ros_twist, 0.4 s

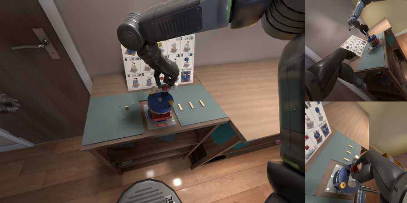R 475 -152 169, 0 0 -100, -17 -99 0, 12, tips 13 29 124, 15 67 126, 7 45 63, -11 43 56, -22 42 51. L 389 345 186, 21 -45 -87, -37 78 -50, 96, tips 15 12 123, 21 -106 124, 4 -106 125, -13 -107 122, -28 -104 102. Base. Head -13 40. Camera 156 -17 462, 63 -17 -76, -22 -97 4

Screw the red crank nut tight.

right_twist: {linear: {x: -0.002, y: 0.000, z: 0.012}, angular: {x: 0.00, y: 0.01, z: 1.06}}
right_gripper: {position: 0.019}
right_thumb: {thumb_x: 0.003, thumb_y: -0.011, thumb_z: 0.000}
right_index: {index_x: -0.001, index_y: 0.018, index_z: -0.001}
right_middle: {middle_x: 0.000, middle_y: -0.005, middle_z: 0.016}
right_ring: {ring_x: 0.001, ring_y: -0.006, ring_z: 0.015}
right_little: {little_x: 0.001, little_y: -0.005, little_z: 0.013}
left_twist: {linear: {x: 0.000, y: 0.000, z: 0.000}, angular: {x: 0.00, y: 0.00, z: 0.00}}
left_gripper: {position: 0.096}
left_thumb: {thumb_x: 0.000, thumb_y: 0.000, thumb_z: 0.000}
left_index: {index_x: 0.000, index_y: 0.000, index_z: 0.000}
left_middle: {middle_x: 0.000, middle_y: 0.000, middle_z: 0.000}
left_ring: {ring_x: 0.000, ring_y: 0.000, ring_z: 0.000}
left_little: {little_x: 0.000, little_y: 0.000, little_z: 0.000}
cmd_vel: {linear: {x: 0.000, y: 0.000}, angular: {z: 0.000}}
head: {pan: 0.00, tilt: 0.00}
